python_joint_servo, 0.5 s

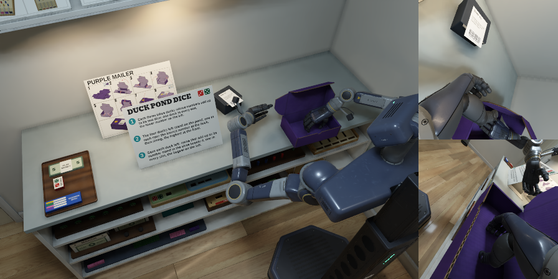R joints 47 83 -99 84 -66 54 120, 504 -129 17, 8 1 -100, 10 99 2, 50, tips 14 14 123, 21 80 125, 4 79 125, -13 80 121, -28 82 109. L joints 48 58 -64 78 100 -56 80, 607 107 166, 7 -100 4, -70 -2 71, 42, tips 15 -17 125, 21 -74 126, 4 -74 125, -13 -76 121, -27 -77 109. Torso joints 482. Base. Camera -353 751 1290, 60 -22 -77, -35 -93 -1
right.servo_j([0.825, 1.457, -1.729, 1.465, -1.145, 0.934, 2.089])
right.gripper.move(0.050)
right.move_thumb(0.014, 0.014, 0.123)
right.move_index(0.021, 0.080, 0.125)
right.move_middle(0.004, 0.079, 0.125)
right.move_ring(-0.013, 0.080, 0.121)
right.move_little(-0.028, 0.082, 0.109)
left.servo_j([0.840, 1.020, -1.110, 1.363, 1.739, -0.979, 1.389])
left.gripper.move(0.042)
left.move_thumb(0.015, -0.017, 0.125)
left.move_index(0.021, -0.074, 0.126)
left.move_middle(0.004, -0.074, 0.125)
left.move_ring(-0.013, -0.076, 0.121)
left.move_little(-0.027, -0.077, 0.109)
torso.move(0.482)
base.move(0.000, 0.000, 0.000)

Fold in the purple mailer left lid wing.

right.servo_j([0.827, 1.431, -1.742, 1.449, -1.151, 0.929, 2.063])
right.gripper.move(0.046)
right.move_thumb(0.015, 0.016, 0.124)
right.move_index(0.021, 0.078, 0.125)
right.move_middle(0.004, 0.078, 0.125)
right.move_ring(-0.012, 0.079, 0.122)
right.move_little(-0.027, 0.082, 0.109)
left.servo_j([0.830, 0.920, -1.081, 1.352, 1.642, -0.784, 0.841])
left.gripper.move(0.039)
left.move_thumb(0.015, -0.019, 0.125)
left.move_index(0.021, -0.074, 0.125)
left.move_middle(0.004, -0.074, 0.126)
left.move_ring(-0.013, -0.075, 0.121)
